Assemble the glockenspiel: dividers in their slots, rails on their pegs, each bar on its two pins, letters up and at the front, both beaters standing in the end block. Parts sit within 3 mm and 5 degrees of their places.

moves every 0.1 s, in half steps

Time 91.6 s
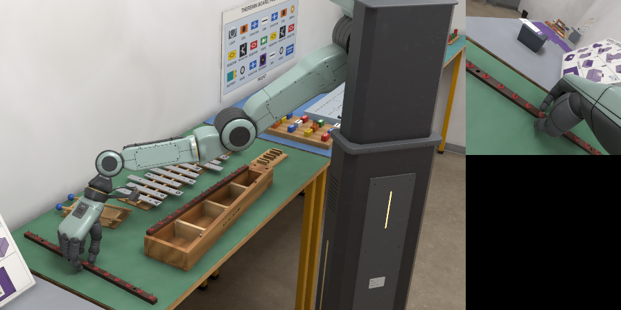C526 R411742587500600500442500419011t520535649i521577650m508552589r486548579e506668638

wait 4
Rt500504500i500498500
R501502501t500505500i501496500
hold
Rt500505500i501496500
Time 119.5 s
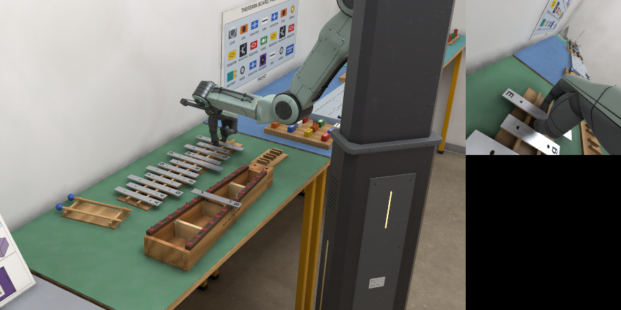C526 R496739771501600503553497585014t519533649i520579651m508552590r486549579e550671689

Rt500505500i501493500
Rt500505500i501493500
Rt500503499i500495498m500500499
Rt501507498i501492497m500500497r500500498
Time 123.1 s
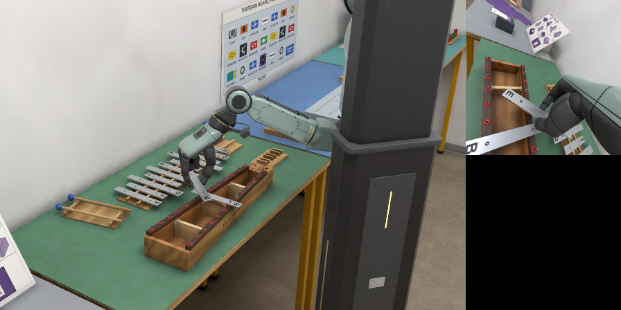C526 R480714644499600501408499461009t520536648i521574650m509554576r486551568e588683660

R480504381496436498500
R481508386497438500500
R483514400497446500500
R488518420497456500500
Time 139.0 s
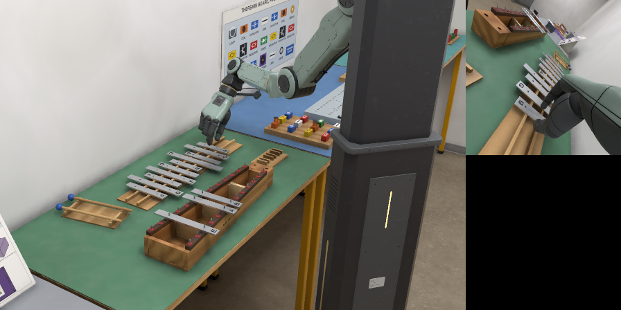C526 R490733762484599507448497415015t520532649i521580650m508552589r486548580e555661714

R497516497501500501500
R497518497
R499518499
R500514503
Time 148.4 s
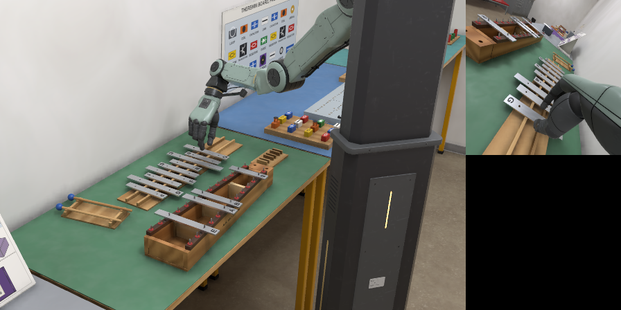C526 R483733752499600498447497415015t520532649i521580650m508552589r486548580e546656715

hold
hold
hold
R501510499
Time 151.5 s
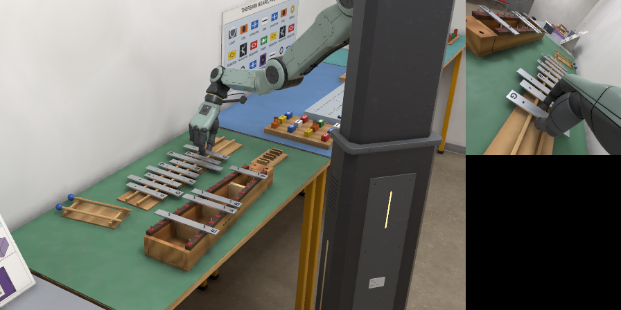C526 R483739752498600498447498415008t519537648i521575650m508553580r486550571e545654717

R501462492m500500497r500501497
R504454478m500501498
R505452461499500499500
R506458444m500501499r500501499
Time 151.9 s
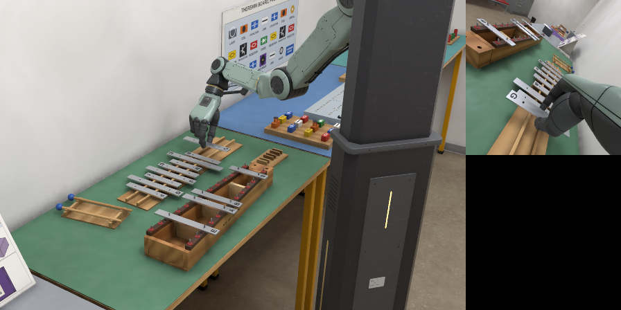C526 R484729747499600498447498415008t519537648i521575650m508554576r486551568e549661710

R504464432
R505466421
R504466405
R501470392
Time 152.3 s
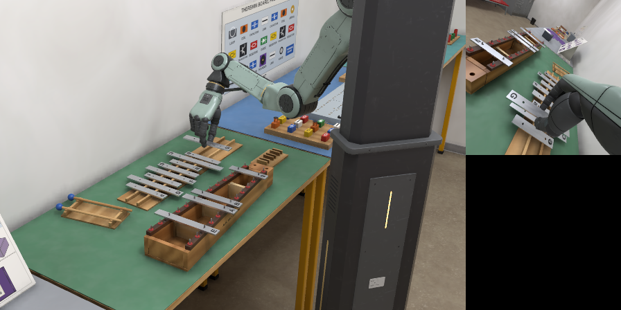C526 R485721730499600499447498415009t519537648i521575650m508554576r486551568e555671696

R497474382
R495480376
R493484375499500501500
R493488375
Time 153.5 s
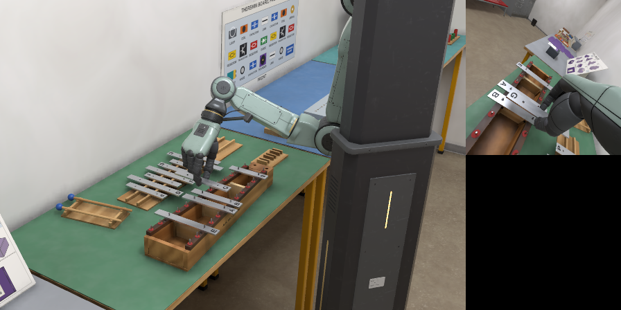C526 R484714648498600500447499415009t520537649i521575650m508554576r486551568e578682662

R503514395494500500500
R504520417
R502524448
R500524476497500500500
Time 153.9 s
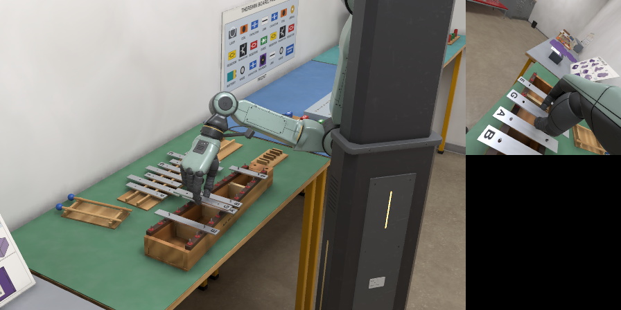C526 R485718630498600499447498415009t520537649i521575650m508554576r486551568e581682660

R501516492
hold
hold
R500500500499500501500
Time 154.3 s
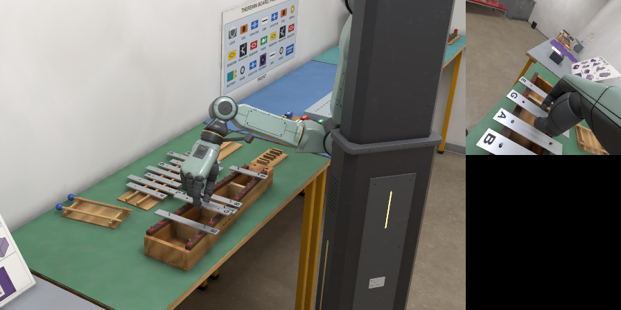C526 R485720629499600498447498415009t520537649i521575650m508554576r486551568e581682660

hold
hold
R497502500507498496500
R496504498515496492500
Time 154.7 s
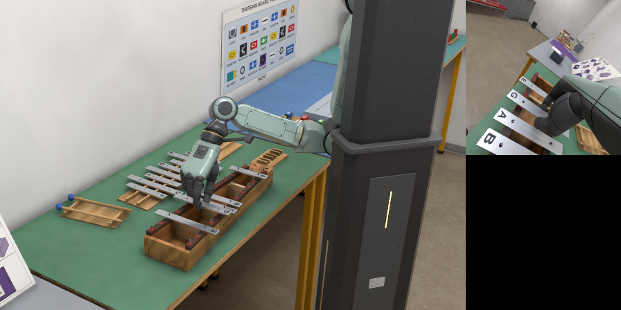C526 R485720629499600500448499415009t520537649i521575650m508554576r486551568e580682660

R497506497516496491500
R497508497512498492500
R500508497506500495500
R500506500
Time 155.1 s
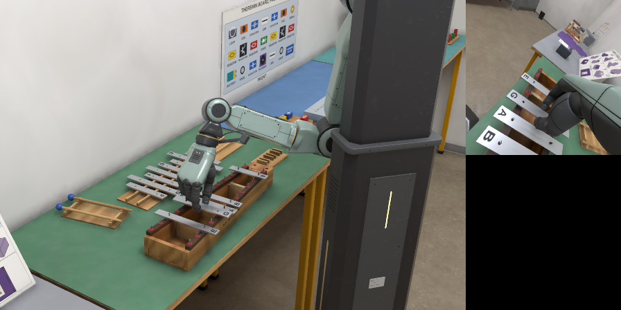C526 R485722629505599509449510414009t520537649i521575650m508554576r486551568e576682659

R500504500
hold
hold
hold
hold
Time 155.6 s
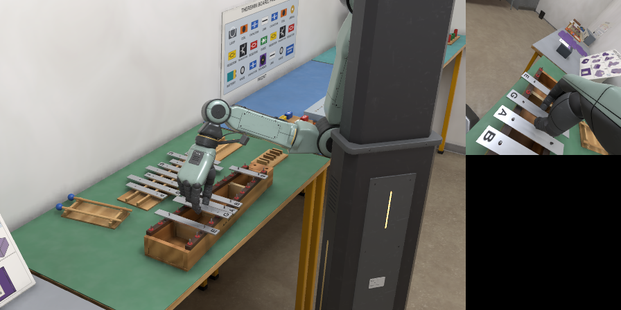C526 R485722629505599509449510414009t520537649i521575650m508554576r486551568e576682659

R501500501500502500500t501505499i501495499
Rt500501500i500499500
Rt500499500i500501500
hold
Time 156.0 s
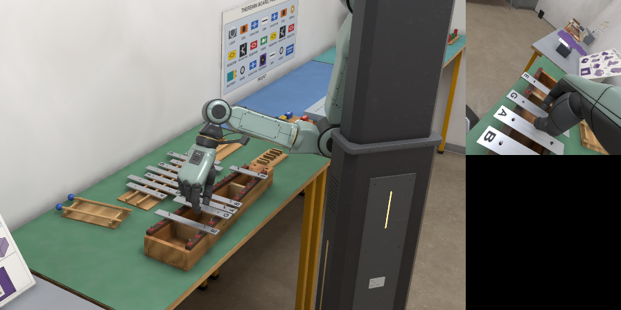C526 R485723629505599509449510415010t520536649i521577651m508554576r486551568e576682659

Rt500498500i500500499
Rt500498500i500501500
Rt500495500i499503500
Rt500494500i499503500
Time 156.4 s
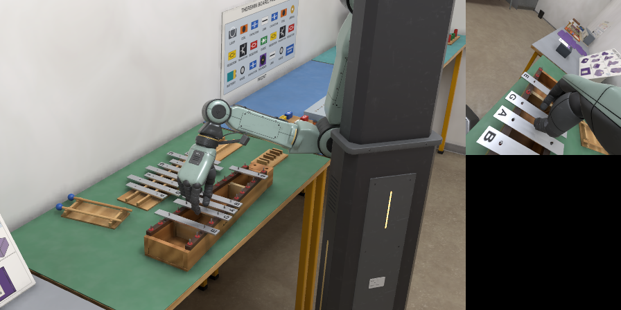C526 R485722629505599509449510415012t520535648i520579650m508554576r486551568e576682659

R500498500t500494500
R500484500t500494501
R501466501501502501500t500494501
R502462520500516500500t500499500m500500502r500499504
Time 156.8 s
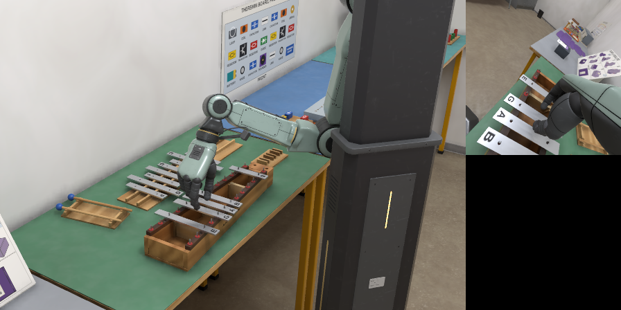C526 R485718629505599509447510416019t520529649i520580650m508554576r486551568e576682659

R500468543499532501500t500502500m500498508r500499506
R499476565499550501500t500503500m500498509r500499506
R498486582499564501500m500500504r500499506
R498496588497570503500m500499504r500499506
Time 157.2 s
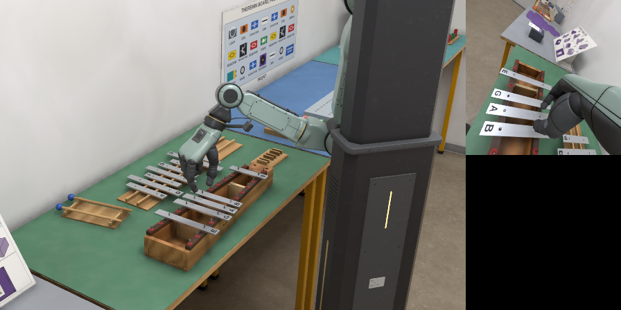C526 R484713645507600504417508444016t520532649i520581650m508553583r487550576e582683660

R499500589500572503500i500499500m500499504r500498505
R499502592500572503500r500499503
R497504591501570504500
R497508591503570503500m499501502
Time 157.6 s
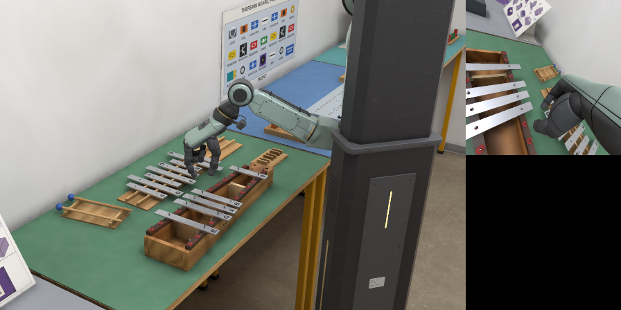C526 R484714665506600499400506496015t520532649i520580650m508551588r487548579e590683660

R499508589503572503500
R499510589504572502500
R497510591504572502500m500501501
R497512591504570502500
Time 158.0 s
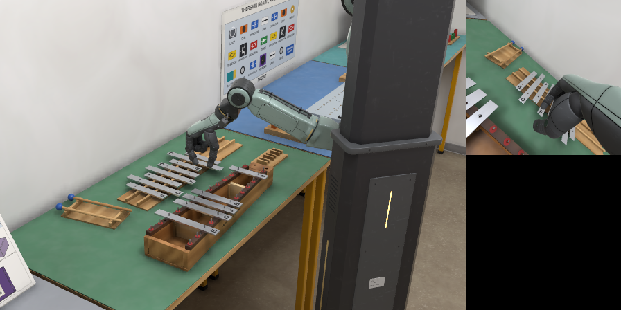C526 R483716685503600497413504549015t520532649i520580650m508552589r487548579e591683659

R497514591504570502500
R496516589504572502500
R496516589506572500500
R497518591506572500500
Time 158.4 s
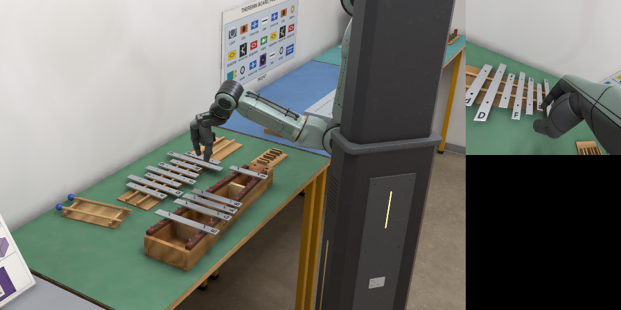C526 R482719705501600497451503587016t520532649i520580650m508552589r487548580e583683661

R497520591506572500500
R496522589504572499500
R496522589504572499500
R496522589506572498500
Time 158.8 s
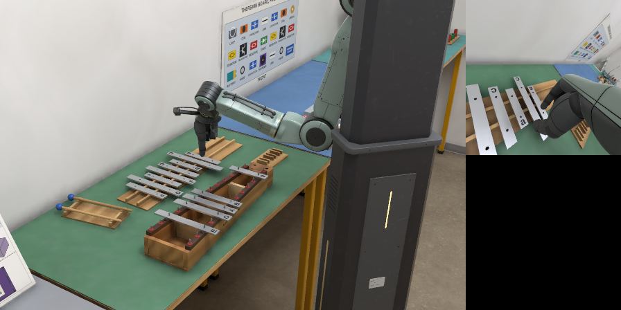C526 R482724725500600499505501600016t520532649i520580650m508552589r487548580e568681666

R496524589506570498500
R495526579504564499500
R496530571504556499500
R497528548503538497500
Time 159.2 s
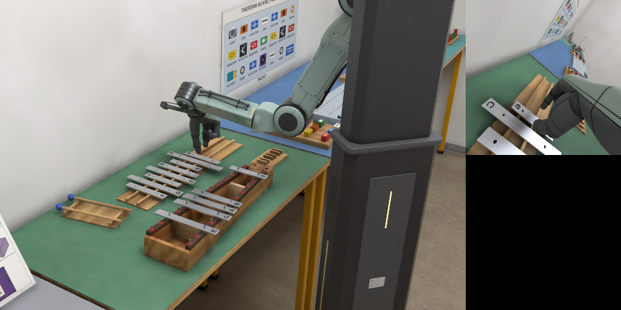C526 R481731742501600502549498587016t520532649i520580650m508552589r487548580e549674676

R498524525501520499500
R501514510501508499500
R501504501
hold
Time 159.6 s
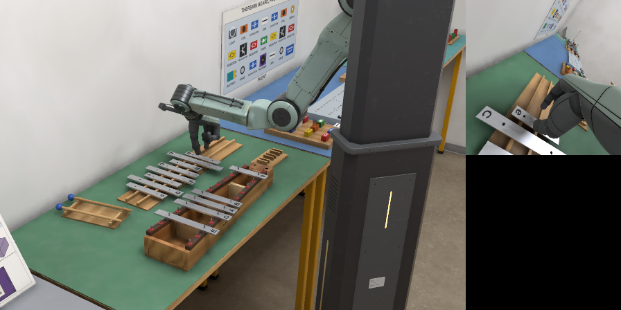C526 R481733744502600502554497584016t520532649i520580650m508552589r487548580e545672679

hold
hold
R500510500
R500518500500502500500
R500518500
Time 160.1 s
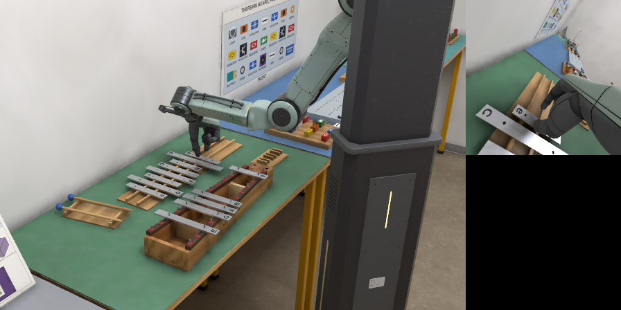C526 R481735744502600502554497584016t520532649i520580650m508552589r487548580e545671679

R499512499
R500508500
hold
R504504504
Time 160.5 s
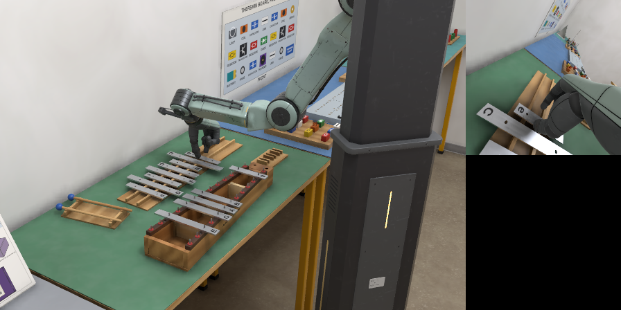C526 R480737744502600502554497584015t520532649i520580650m508552589r487548580e544671679

R508504509
R509504513t500501500
R509504513
R508502509t500502499
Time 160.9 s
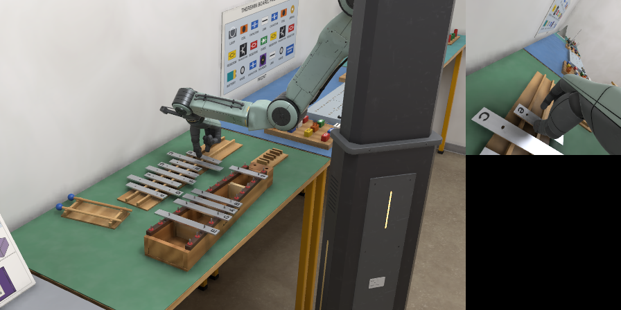C526 R482737746501600502554498584016t519531649i520580650m508552589r487548580e545671680

R503498500
R495492488t500502499
R487488479t500501500
R490492485t500500501
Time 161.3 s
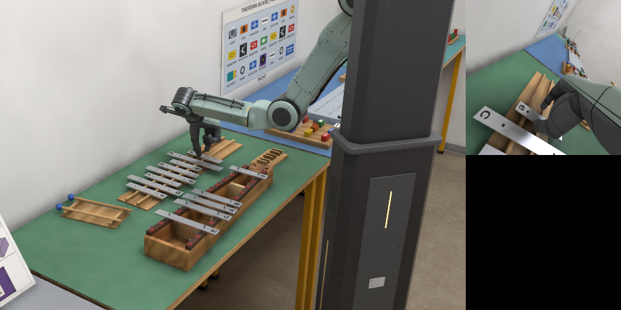C526 R481735744502600502554497584014t520533648i520580650m508552589r487548580e545672679

hold
R500500500t500499500
hold
hold
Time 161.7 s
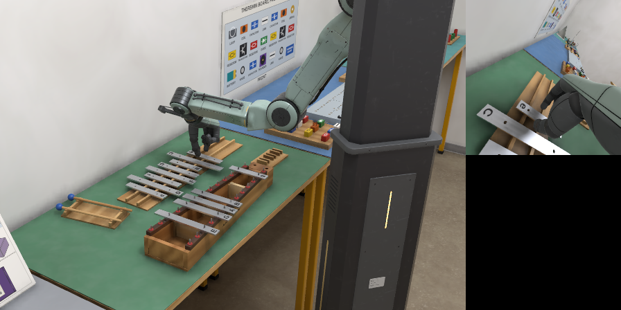C526 R480735743502600502554497584015t519532649i520580650m508552589r487548580e545671679

R500508500
R499516501
R500516503
R500514503
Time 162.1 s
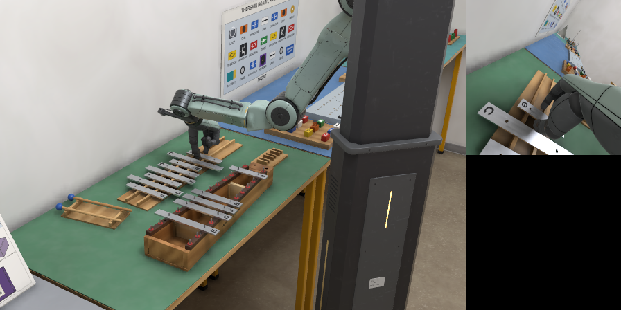C526 R480738744502600502554497584015t519532648i520580650m508552589r487548580e544671679

R501510501
R501506501
hold
hold
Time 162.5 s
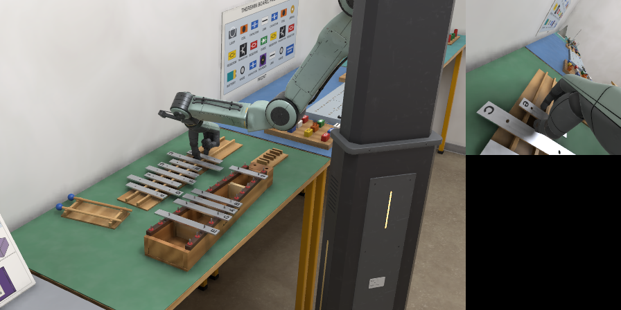C526 R480739744502600502554497584015t519532648i520580650m508552589r487548580e544671680

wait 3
Rt500503500i500496500
Rt500504500i501494500
Rt500504500i501494500
Rt500504500i501494500
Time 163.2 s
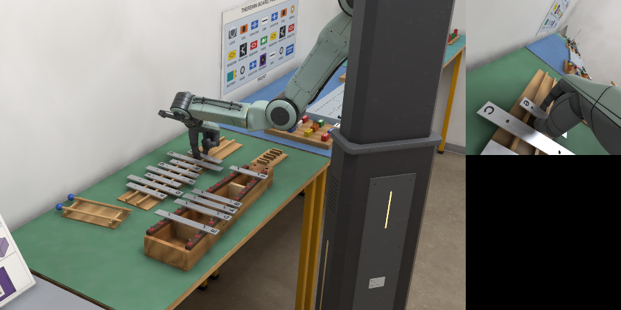C526 R480739744502600502554497584010t520535649i521576651m508552589r487548580e544671680

Rt500501500i500497499
Rt501505499i501494498m500500498r500500498
Rt501509498i501491497m500500496r500500496
Rt501510497i501491497
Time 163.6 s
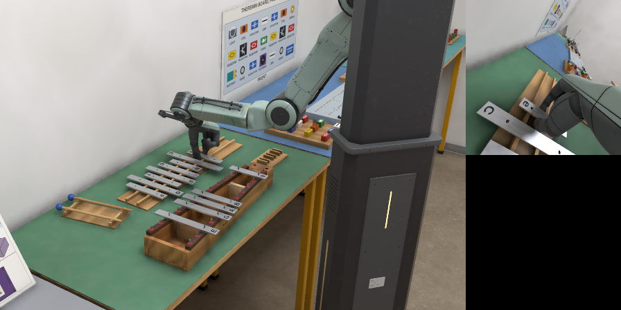C526 R480739744502600502554497584009t520535649i521574650m508553588r487548578e544671680

Rt501511497i501490497m500500496r500500496
Rm500500496r500500497
Rm500500496r500500497
Rm500500496r500501497
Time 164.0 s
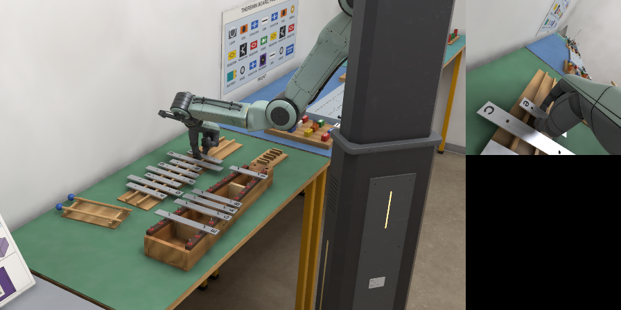C526 R480739744502600502554497584009t520536648i521574650m508553583r487548573e544671680

hold
R500490500m500500496r500501497
R500472500
R503458492501490501500m500500497r500501497
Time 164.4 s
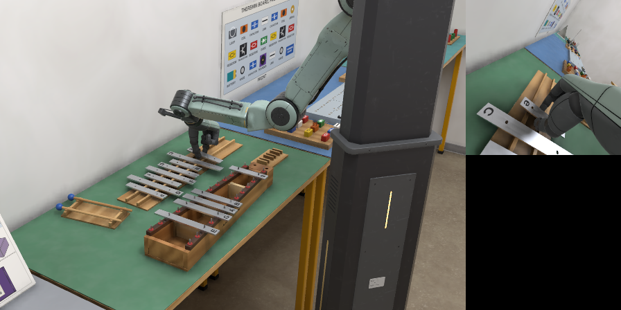C526 R480736744502600502554497584009t520536648i521574650m508553578r487550570e544671679

R511456477499472501500m500501497
R518462463499458501500
R520468456500446500500r500501499
R522474449500438500500
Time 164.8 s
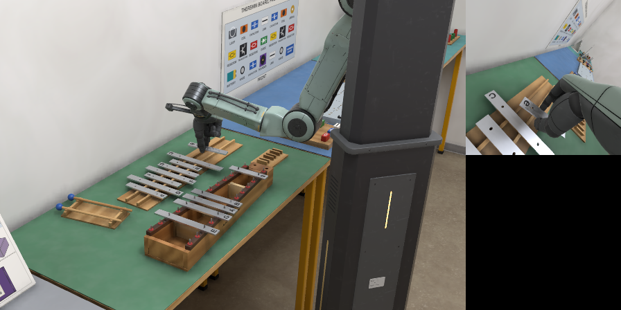C526 R483728737500600502527498596009t520536648i521574650m508554576r486551568e558678672

R522476446500434500500
R523476445500430500500
R523476442497428500500
R523478442497428500500
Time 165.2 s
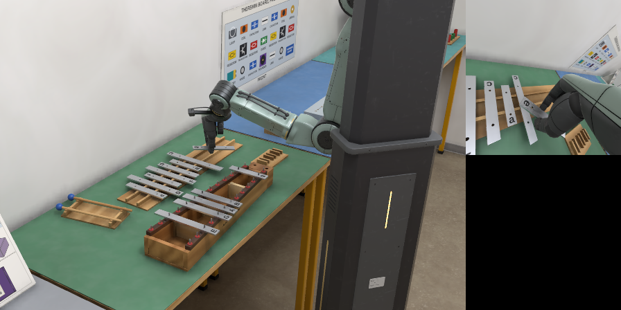C526 R488722725500600501475499597009t520536648i521574650m508554575r486551567e579682664

R522480443497428500500
R522480443497428500500
R520482445499430501500
R519484446499432501500
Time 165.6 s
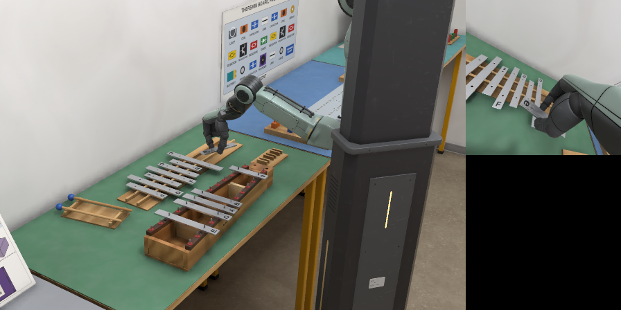C526 R493718712500600501428500569009t520536648i521574650m508554575r486551567e593682657

R519486446499432499500
R520488445499430499500
R522492443499430499500
R522492443499430499500
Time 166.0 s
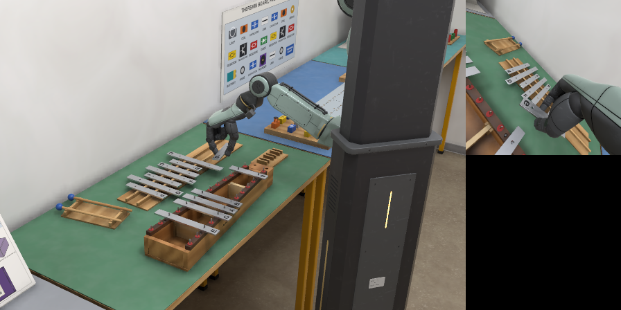C526 R498715700501600502403500523009t520536648i521574650m508554575r486551567e598682653

R522494440499428499500
R522496440499428501500
R524498439499428501500
R525500438497428500500
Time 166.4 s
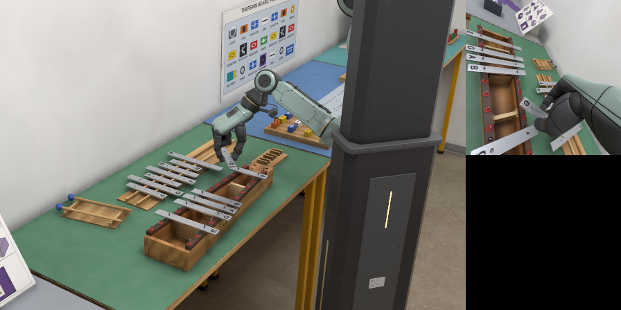C526 R503714686499600503405500469009t520536648i521574650m508554575r486551567e598682652

R528504438497428500500
R528506438499428501500
R526512442499436501500
R524518452496446501500
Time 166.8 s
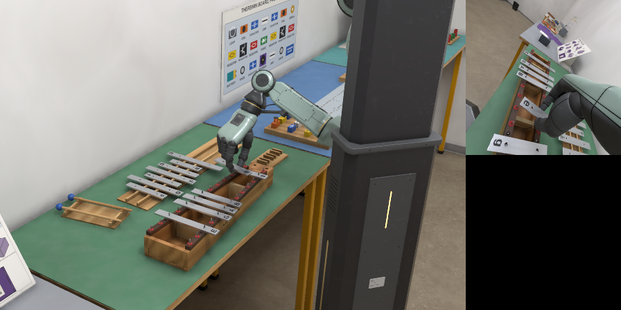C526 R509715673496600503434499425009t520536648i521574650m508554575r486551567e597682654

R518524466497462500500
R508526482497480500500
R505518493497490500500
hold
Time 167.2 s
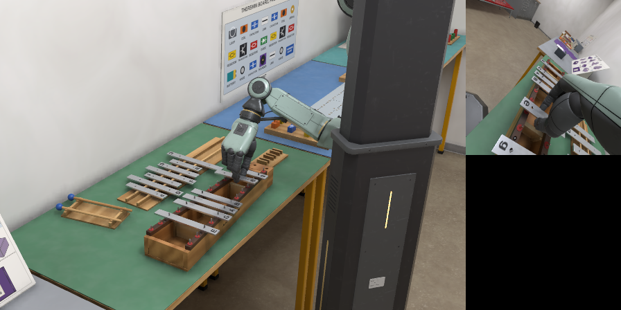C526 R512720668495600500450498414009t520536648i521574650m508554575r486551567e597682654

hold
hold
hold
R501504499501500501500
R501508499504500504500
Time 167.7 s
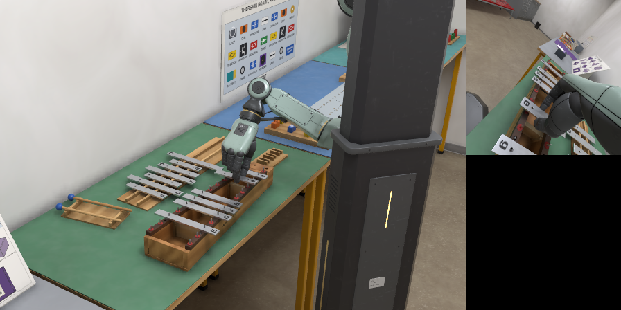C526 R512720668495600500450498414009t520536648i521574650m508554575r486551567e598682654

R501508499
R501508499
R500512500
R500514500
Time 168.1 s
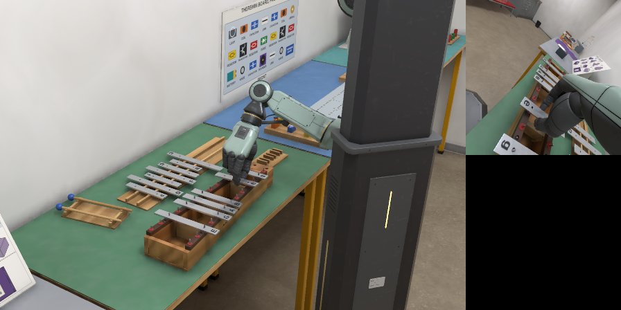C526 R512722668493600502450498413009t520536648i521574650m508554575r486551567e599682653

R500510500
R500508500
hold
hold
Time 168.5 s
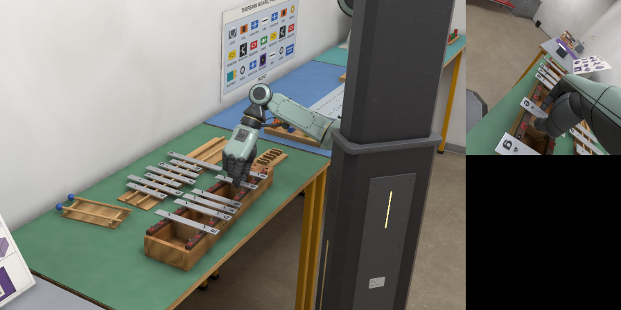C526 R512724668493600502450498414009t520536648i521574650m508554575r486551567e599682653

hold
hold
hold
R500500500t501506499i501495499
Rt501500500i500499500
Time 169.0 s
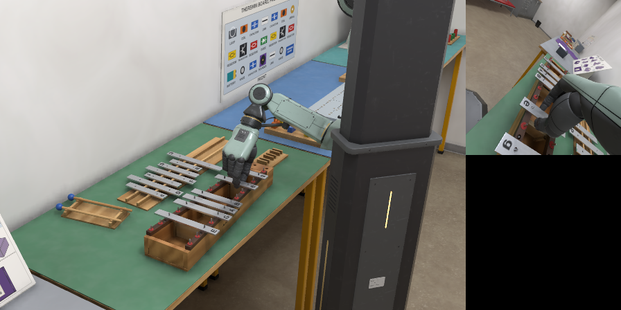C526 R512724668493600502450498414009t520536648i521574650m508554575r486551567e599682653

Rt500499500i500501500
hold
Rt500499500i500501500
Ri500501500
Rt500498500i500503500
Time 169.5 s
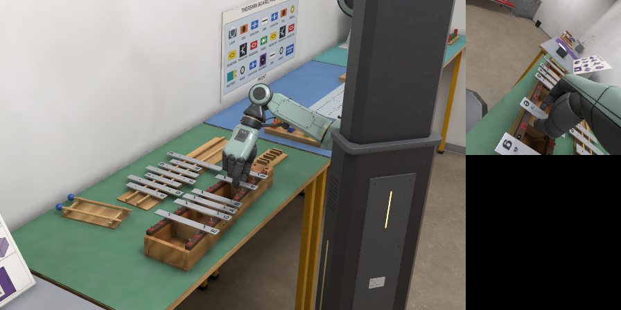C526 R512724668493600502450498414013t520533649i521576650m508554575r486551567e599682653

hold
R500498500m500500501r500500501
R500482500i499502500m500500502r500498506
R499464501500502500500t500501500m500498509r500499506
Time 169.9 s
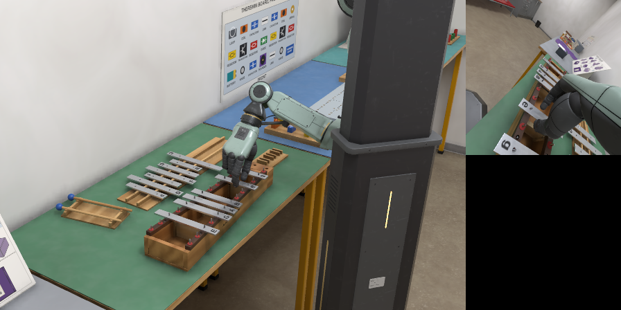C526 R512721668493600502450498414016t519532649i521579650m508554577r487550571e599682653

R492460512500516497500m500499506r500499506
R483464526500532497500r500499506
R472476541499548496500m500498505r500499506
R466486552499562496500m500498505r500499504
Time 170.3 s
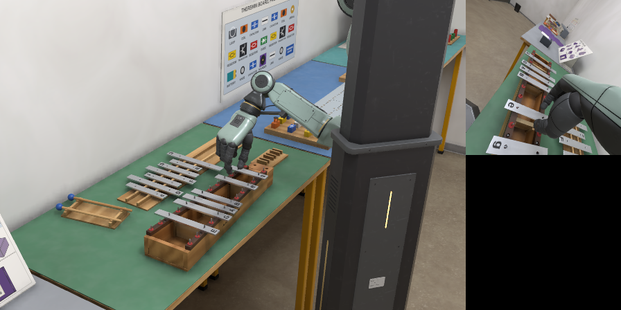C526 R507715675497600503427499432014t520533649i520580650m508551585r487549578e597682654

R465492557499570496500
R467496556500572497500m500501502r500500501
R468498555500572500500m500501502
R470500553499572501500
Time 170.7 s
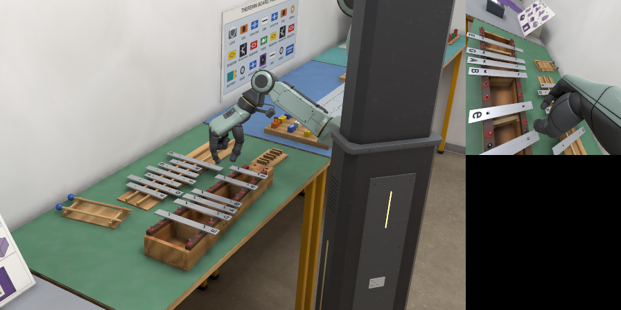C526 R500714687501600501402501480014t520533649i520580650m508551588r487549580e597682654

R473502551499572501500m500501502
R474504549501570501500
R476506548503566503500
R477508547503566503500
